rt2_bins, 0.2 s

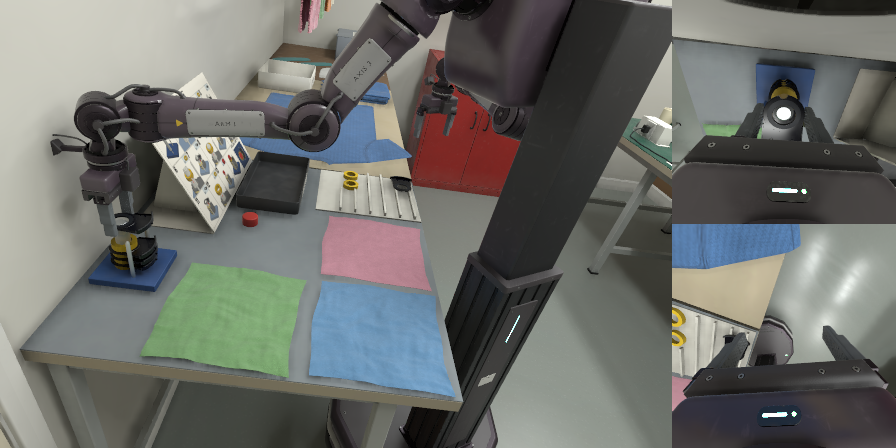R 494 -213 148, 0 0 -100, 0 -100 0, 110. L 225 725 123, 0 0 -100, 89 -46 0, 57. Base. Camera -538 678 606, 73 -41 -55, -42 -90 12

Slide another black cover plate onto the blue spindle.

0 128 128 128 128 128 128 0 128 129 121 128 128 128 146 128 128 128
